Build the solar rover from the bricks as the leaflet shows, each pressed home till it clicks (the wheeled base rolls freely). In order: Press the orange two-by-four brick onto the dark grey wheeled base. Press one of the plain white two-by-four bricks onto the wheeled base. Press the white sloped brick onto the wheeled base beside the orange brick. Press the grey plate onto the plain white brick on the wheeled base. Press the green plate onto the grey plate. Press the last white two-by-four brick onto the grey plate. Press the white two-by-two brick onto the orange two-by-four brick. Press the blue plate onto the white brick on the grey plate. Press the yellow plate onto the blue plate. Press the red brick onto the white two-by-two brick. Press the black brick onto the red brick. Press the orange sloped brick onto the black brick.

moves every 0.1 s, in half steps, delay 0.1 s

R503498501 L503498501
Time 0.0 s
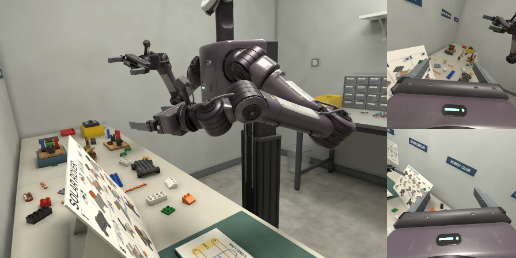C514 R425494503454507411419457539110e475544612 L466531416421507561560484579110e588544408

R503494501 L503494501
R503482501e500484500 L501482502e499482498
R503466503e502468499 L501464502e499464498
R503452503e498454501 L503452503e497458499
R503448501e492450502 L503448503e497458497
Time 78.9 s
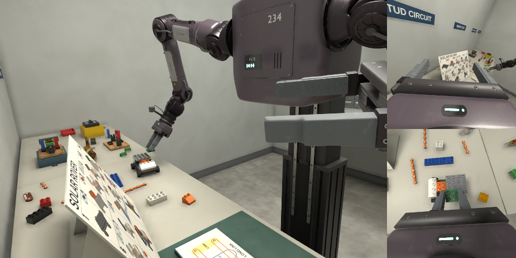C514 R444585507443576469453501588030e474460514 L519510313408507539538484591110e639523335

hold
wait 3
R492500494510500505500
R481500487518500509500
R475500481523502512500
R475502481525500513500
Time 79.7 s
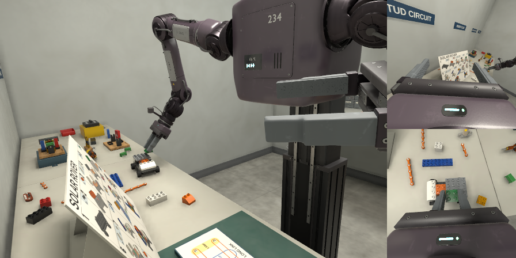C514 R441585505440576476453491588030e474459514 L519510313408507539538484591110e639523335

R478504484525500511500
R483508487520500510500
R491510492
R497510497
R500510500
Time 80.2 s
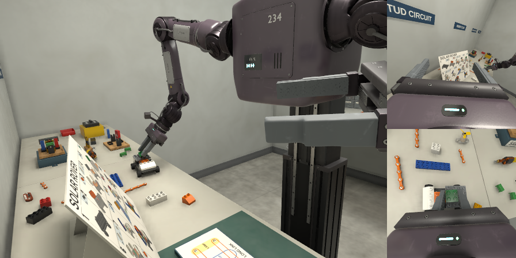C514 R436587501434574489455472585030e475461515 L519510313408507539538484591110e639523335

R502508499
R501504502
hold
R501500504
R499500504
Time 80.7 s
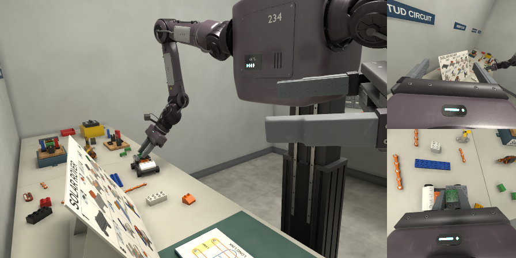C514 R436589501434574488455473585030e475463516 L519510313408507539538484591110e639523335

R499502504
R501504504497500499500
R499506504487500492500
R497508505474500485500
R500508506469500483500
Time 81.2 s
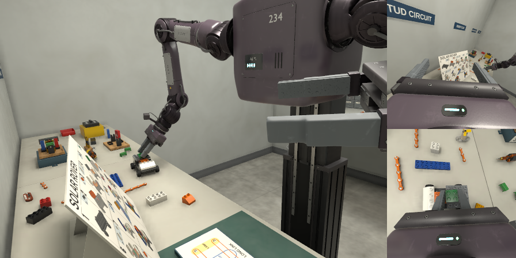C514 R436589502436575483454480586030e475462516 L519510313408507539538484591110e639523335

R502508506471500482500
R502512506483500487500
R502514506
R503520503
R503524503
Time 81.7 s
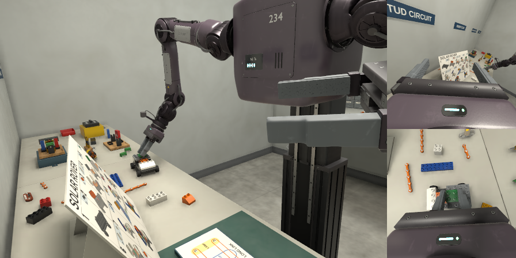C514 R435589503443577470453499588030e475462516 L519510313408507539538484591110e639523335

R504526505500502494500
R504526505502502493500
R503518503
R503512501499500496500
R503510501499500498500
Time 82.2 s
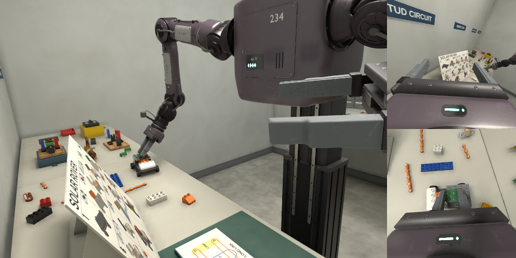C514 R435589503443577471453499588030e475462516 L519510312408507539538484591110e639523335

hold
hold
hold
hold
hold
